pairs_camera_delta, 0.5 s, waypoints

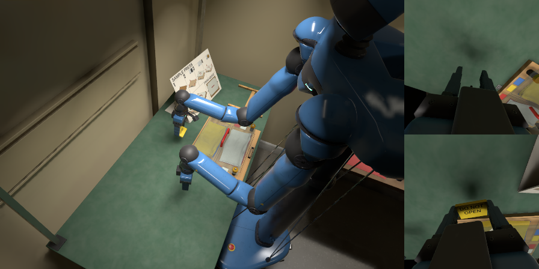R -124 -31 1331, -13 67 73, 31 -68 67, 69. L -72 221 1102, -9 65 76, 11 -75 66, 43. Base. Camera 1069, 9 -65 -75

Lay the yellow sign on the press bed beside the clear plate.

R: position x=+42 y=-14 z=-66 rotation rx=+6.1 ry=-27.0 rz=+16.3 grip=-22 | base forward=+0 left=+0 turn_left=+0.0
